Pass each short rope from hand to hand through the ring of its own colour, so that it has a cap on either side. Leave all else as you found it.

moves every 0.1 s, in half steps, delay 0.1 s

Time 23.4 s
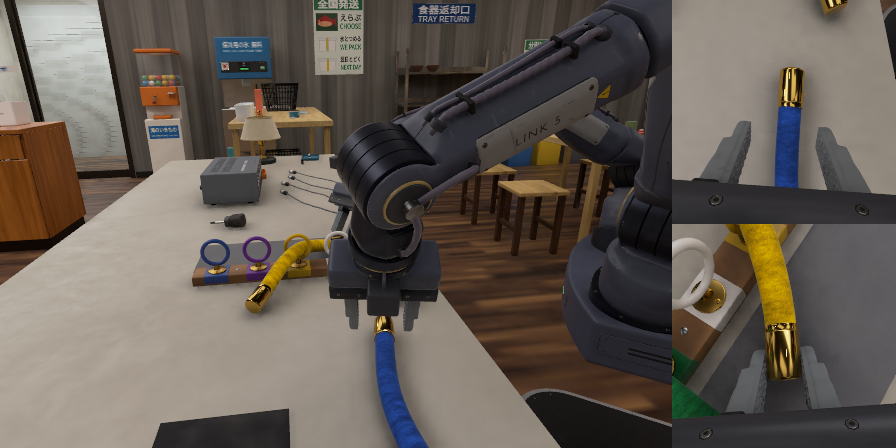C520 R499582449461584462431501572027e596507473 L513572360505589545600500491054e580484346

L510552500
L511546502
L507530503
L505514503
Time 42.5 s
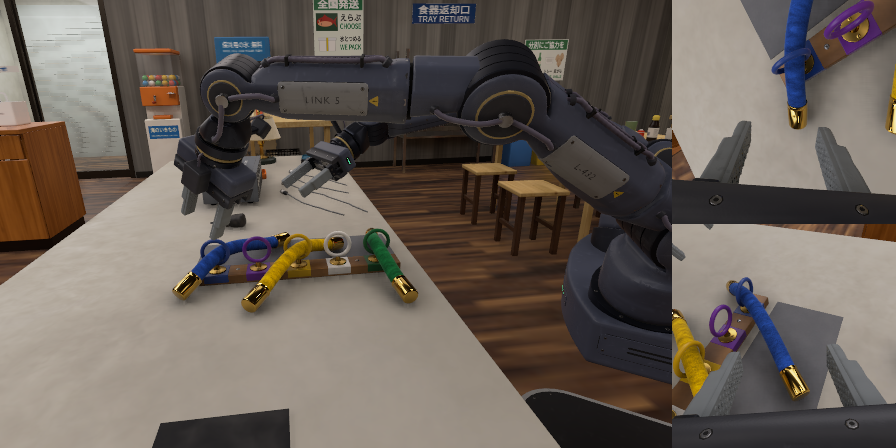C520 R476553459425549455447496585070e597507485 L446553403462586532576550458054e547504373

hold
hold
hold
hold
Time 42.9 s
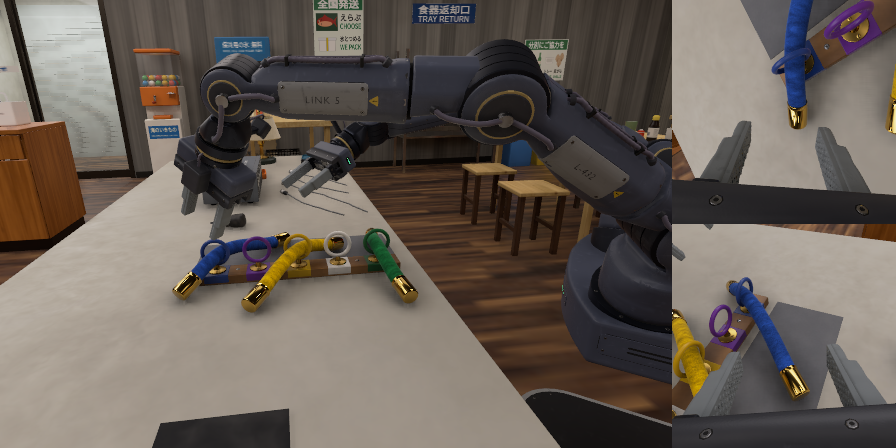C520 R476553459425549455447496585070e597507485 L446553403462586532576550458054e547504373

done
